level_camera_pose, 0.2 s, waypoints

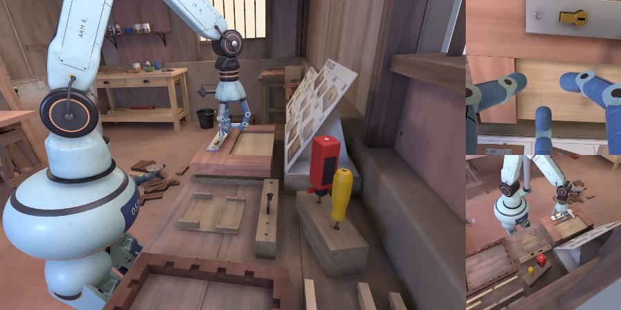R -17 264 800, 0 100 1, 59 -1 80, 38, tips 0 -27 147, 24 14 147, -23 13 147. Base. Camera 417, -2 42 91, 100 6 0
R496566450500600501559499580038t500500500i500500500m500500500 B500500500

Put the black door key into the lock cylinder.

R499567438500600500571500570038t500499500
